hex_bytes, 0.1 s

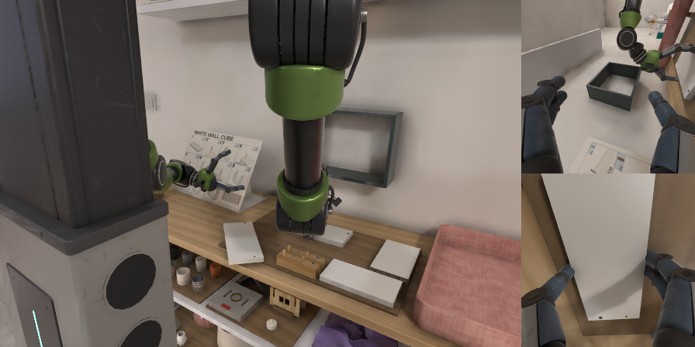R 193 509 1001, 1 100 0, -55 1 -84, 94, tips 0 -56 145, 12 55 146, -12 55 146. L -93 342 1106, 87 -40 -29, 39 91 -11, 119, tips 0 68 145, 12 -67 147, -12 -67 147. Base. Camera 1314, 0 30 95, 100 -1 0

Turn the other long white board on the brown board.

8048037EE8008008006028008008008007ED7FA8007EC7F98008008008008008000F0800800800800800800800800800800800800
